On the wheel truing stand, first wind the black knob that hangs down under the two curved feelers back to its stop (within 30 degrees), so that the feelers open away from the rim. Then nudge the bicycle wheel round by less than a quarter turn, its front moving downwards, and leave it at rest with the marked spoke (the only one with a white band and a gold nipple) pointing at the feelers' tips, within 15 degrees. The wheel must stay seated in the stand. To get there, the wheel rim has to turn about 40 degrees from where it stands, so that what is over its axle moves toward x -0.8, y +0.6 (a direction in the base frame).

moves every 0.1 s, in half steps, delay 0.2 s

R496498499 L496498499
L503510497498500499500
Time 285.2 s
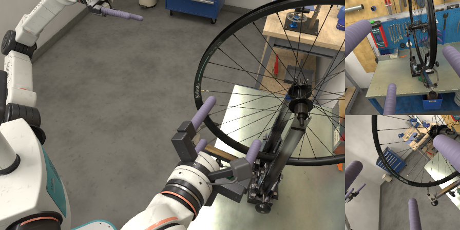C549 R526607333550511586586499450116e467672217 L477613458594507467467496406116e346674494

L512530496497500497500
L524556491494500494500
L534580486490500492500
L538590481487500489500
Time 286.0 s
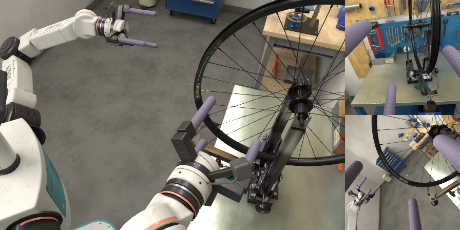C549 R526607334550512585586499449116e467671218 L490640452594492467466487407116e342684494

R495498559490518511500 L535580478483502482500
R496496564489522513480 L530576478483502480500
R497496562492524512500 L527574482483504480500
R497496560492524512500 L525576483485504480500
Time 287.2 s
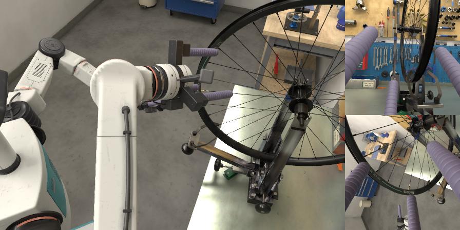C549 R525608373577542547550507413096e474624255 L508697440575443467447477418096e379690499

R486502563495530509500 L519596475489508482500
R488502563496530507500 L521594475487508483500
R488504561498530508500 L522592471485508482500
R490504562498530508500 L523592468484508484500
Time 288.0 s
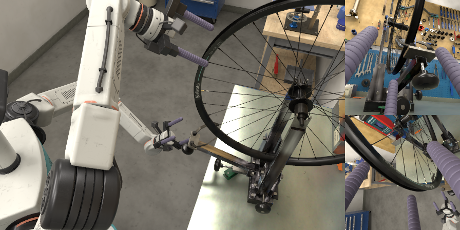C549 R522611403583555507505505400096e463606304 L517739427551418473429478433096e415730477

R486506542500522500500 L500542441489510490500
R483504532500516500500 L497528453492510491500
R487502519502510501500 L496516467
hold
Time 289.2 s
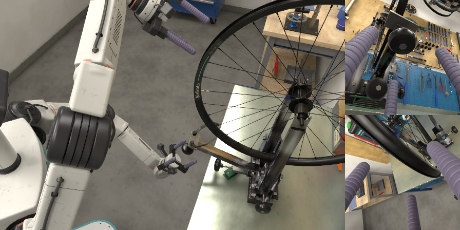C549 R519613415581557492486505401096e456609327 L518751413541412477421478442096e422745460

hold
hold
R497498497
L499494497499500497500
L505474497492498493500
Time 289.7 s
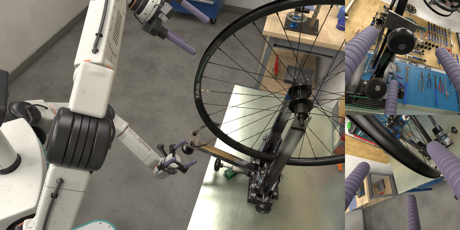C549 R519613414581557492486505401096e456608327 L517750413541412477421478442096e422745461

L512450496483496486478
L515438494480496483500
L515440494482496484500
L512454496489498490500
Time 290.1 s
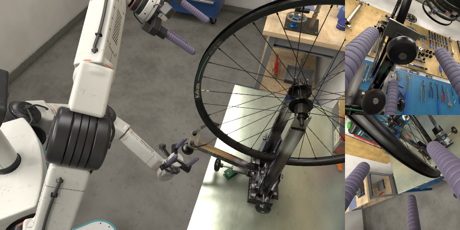C549 R519613414581557492486505401096e456608327 L520742413534407487421479443075e424746456

L508470496e514488496
L503484499
L501492498
hold
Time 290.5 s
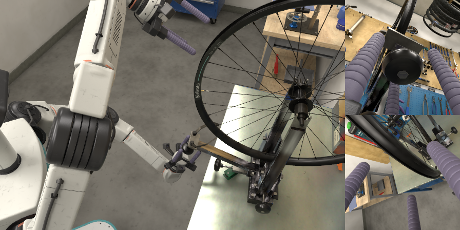C549 R519613414581557492486505401096e456608327 L522735412530405492420480443074e427745455

L499498497500500500469
hold
hold
hold
hold
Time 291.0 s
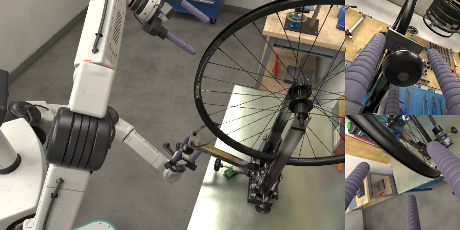C549 R519613414581557492486505401096e456608327 L522735412530405492420480443053e427745455

hold
L499498497502496501500
L501498498509470497500
L501498498519440494500
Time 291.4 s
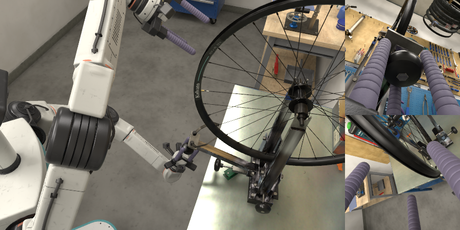C549 R519613414581557492486505401096e456608327 L522735412530405492420480443053e427745455

L501498498523424493500e513488498
L501498498525420494500
L501498498525422494500
L501498498525422494500e511490499
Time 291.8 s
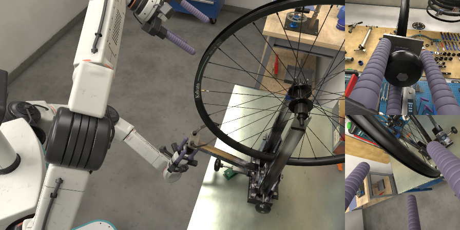C549 R519613414581557492486505401096e456608327 L522735412529405492453493412052e429743455

L501498498525420494500
L501498498525420494500
L501498498525420494500
L501498498525420494500e513488498
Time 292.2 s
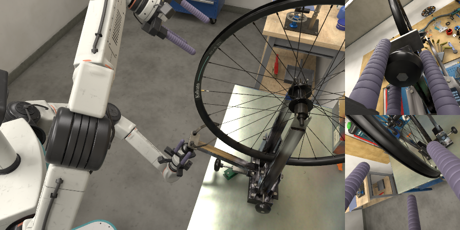C549 R519613414581557492486505401096e456608327 L522735412530405492510512401052e430741456

L501498498525420494500
L501498496527418494500
L501498496527418494500
L501498498527418494500e514486496
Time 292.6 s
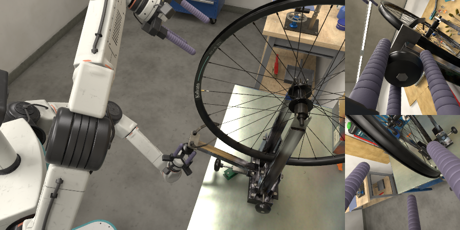C549 R519613414581557492486505401096e456608327 L522735412530405492564527428052e432739456

L501498498527418494500
L501498498527418494500
L501498498527418494500
L501498498528416492500e514486496
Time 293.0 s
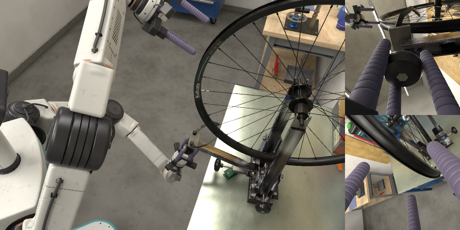C549 R519613414581557492486506401096e456608327 L522735412530405492594531485052e434736456

L501498498528416492500
L501498498523428493500
L501498498518444495500e501504496
L501498498511464497500
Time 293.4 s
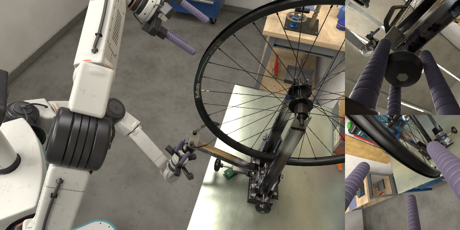C549 R519613414581557492486505401096e456608327 L522735412530405492585523547052e436734456

L501498498507482498500
hold
hold
R523516493500500500476 L501498498503492499535
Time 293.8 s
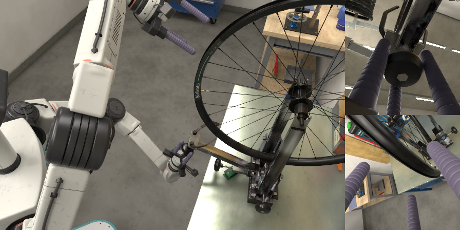C549 R519613414581557492486505401096e456608327 L522735412530405492575518564053e436734456

R546532488 L501500498
R557538487 L499506497e491514495
R552534488 L492518498502494501500e487524494
R539526492 L483534501503498503500e480530496
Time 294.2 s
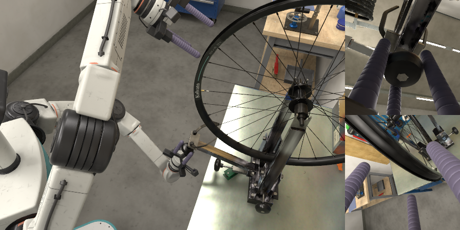C549 R526618413581557491486505401075e462610325 L522735413530405492574518565067e435735456

R523516493501500498471 L473550506504500508500e475528500
R508506496 L456552511504498514500
L441548512506498519500
L432536516508500521500
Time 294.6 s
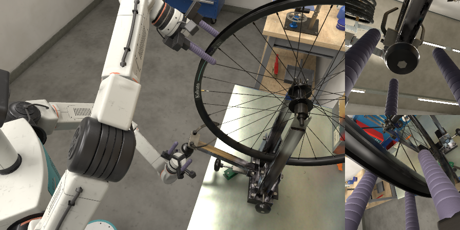C549 R534623412582557492486505401047e466612323 L518744414535407490572520566088e429740458

R497500497 L432522516506502521500
R490516497498500493500 L448510512505500516500
R485536499497500484500 L464506507504500512500
R481560500494500475500 L483500501
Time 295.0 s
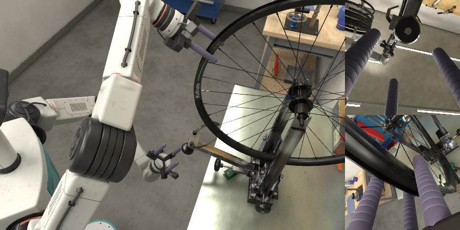C549 R534624412582556491486505401047e467612322 L504752417550414487568529567088e420734471

R479576499491500470500 L494498498
R483588501490500467500 L499498497500500500500
R488590498490500467500
R495590496490500467500
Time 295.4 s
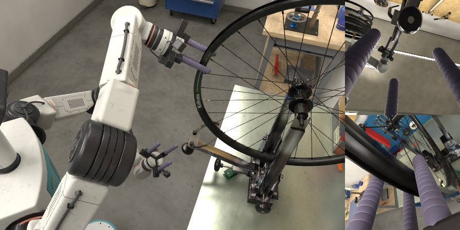C549 R530638413592537489487503401047e467612322 L501752418553416486567530568088e418733473

R499590496490500467500
R506590494490500467500
R513586494492500468500
R515578492490502472500
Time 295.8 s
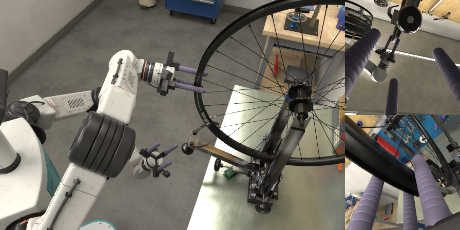C549 R529658413599510487487499401047e465615332 L501752418553417486567531568088e419733473

R517566493494500475500
R515548494494500481500
R510532495496500488500e509530530
R504514495
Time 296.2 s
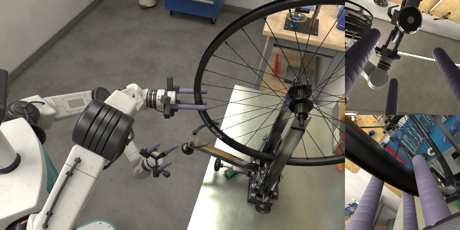C549 R533675412598487487486496401047e463622345 L501752418553417486567531568088e419733473

R501504498500500500500 L499498497
hold
hold
R496496499
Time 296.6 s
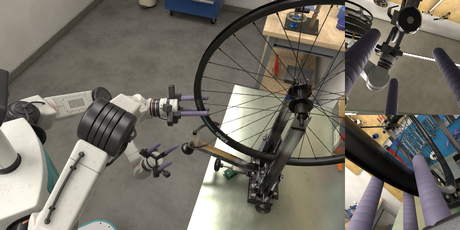C549 R534678412598483487486495401047e464624346 L501752418553416486567531568088e419733473

R496494499501500503500
R494492498
R494490498501500504540
R494490500501500504540
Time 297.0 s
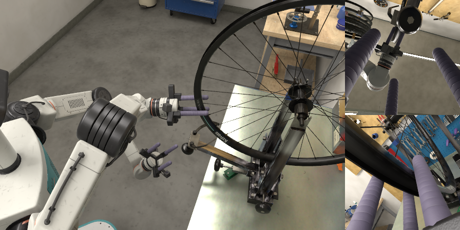C549 R534677412598484487486495401047e464623345 L501752418553416486567531568088e419733473

R494490498501500503540
R497490497501500503533
R495492496
R477492499501500503500
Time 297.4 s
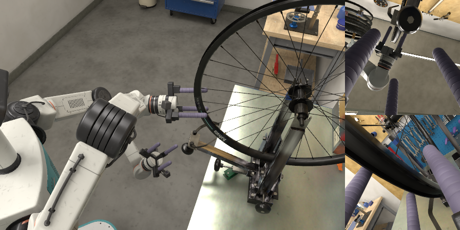C549 R533676413598487487486495401089e465622344 L501752418553416486567531568088e419733473

R455492502502500507500
R430490502503498511500
R414488499504496514500
R414486480504488514500
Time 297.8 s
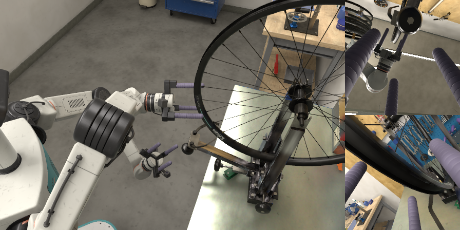C549 R527674413599491487486495401104e461619343 L501752418553416486567531568088e419733473

R425486459504480512500
R442490439503472509500
R457494431501470504500
R469498441501474503500
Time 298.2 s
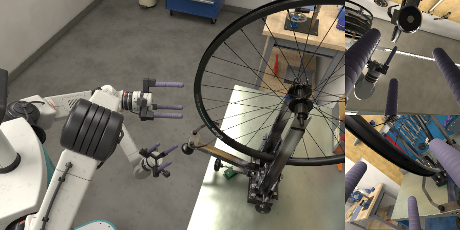C549 R509672409600501499499497400104e461612328 L501752418553416486567531568088e419733473

R478500459500482500500
R488500479500492500500
hold
hold
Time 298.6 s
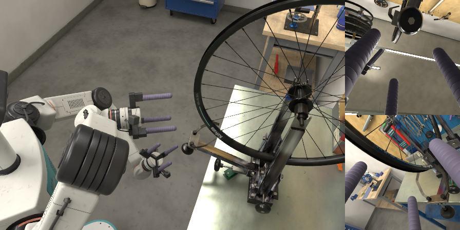C549 R503672398599502516516497401104e465609314 L501752418553417486567531568088e419733473

R499498497500500500500
hold
hold
hold
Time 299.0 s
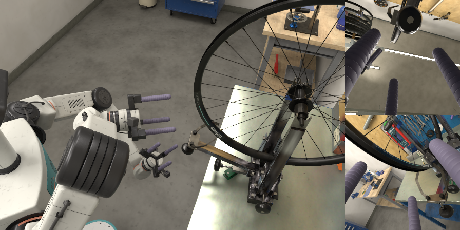C549 R503672398599503517517497401104e465609314 L501752418553416486567531568088e419733473

hold
hold
hold
hold
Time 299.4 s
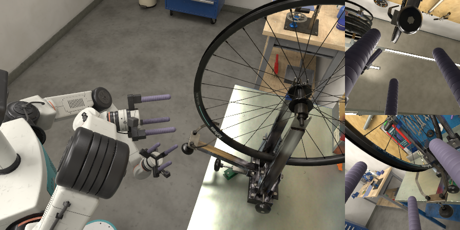C549 R503672398599503517517497401104e465609314 L501752418553416486567531568088e419733473

hold
hold
hold
hold
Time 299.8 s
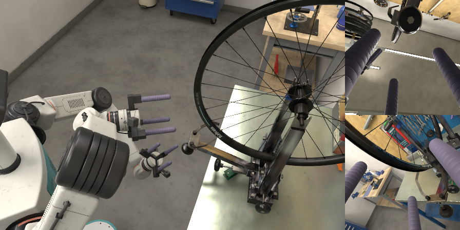C549 R503672398599503517517497401104e465609314 L501752418553416486567531568088e419733473

done
